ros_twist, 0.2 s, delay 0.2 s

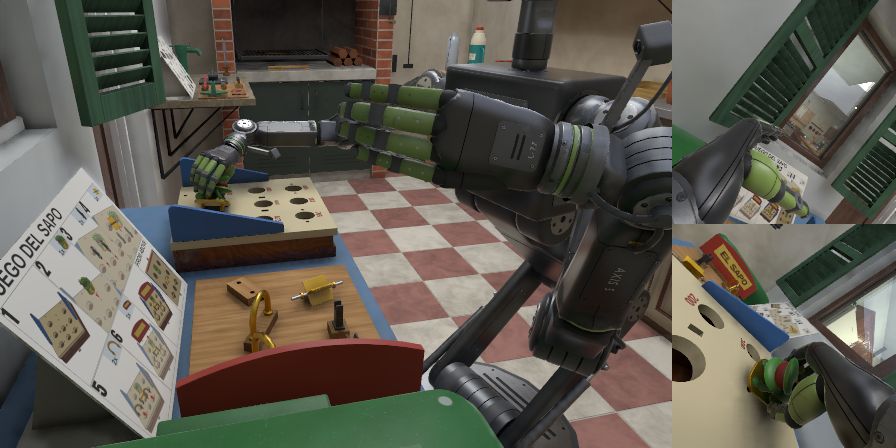R 525 -458 104, 55 27 -79, 41 74 54, 46, tips 15 16 124, 22 75 125, 4 78 125, -12 69 122, -28 71 109. L 492 265 430, 19 -98 -5, -94 -17 -29, 96, tips 15 12 123, 21 -106 124, 4 -106 125, -13 -107 122, -28 -104 102. Base. Camera 756 637 518, -43 -80 -41, -89 46 1

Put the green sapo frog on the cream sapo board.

right_twist: {linear: {x: -0.003, y: 0.002, z: 0.024}, angular: {x: -0.20, y: 0.09, z: 0.10}}
right_gripper: {position: 0.031}
right_thumb: {thumb_x: 0.000, thumb_y: 0.000, thumb_z: 0.000}
right_index: {index_x: 0.000, index_y: 0.000, index_z: 0.000}
right_middle: {middle_x: 0.000, middle_y: 0.000, middle_z: 0.000}
right_ring: {ring_x: 0.000, ring_y: 0.000, ring_z: 0.000}
right_little: {little_x: 0.000, little_y: 0.000, little_z: 0.000}
left_twist: {linear: {x: 0.000, y: -0.002, z: 0.000}, angular: {x: 0.00, y: 0.00, z: 0.00}}
left_gripper: {position: 0.096}
left_thumb: {thumb_x: 0.000, thumb_y: 0.000, thumb_z: 0.000}
left_index: {index_x: 0.000, index_y: 0.000, index_z: 0.000}
left_middle: {middle_x: 0.000, middle_y: 0.000, middle_z: 0.000}
left_ring: {ring_x: 0.000, ring_y: 0.000, ring_z: 0.000}
left_little: {little_x: 0.000, little_y: 0.000, little_z: 0.000}
cmd_vel: {linear: {x: 0.000, y: 0.000}, angular: {z: 0.00}}
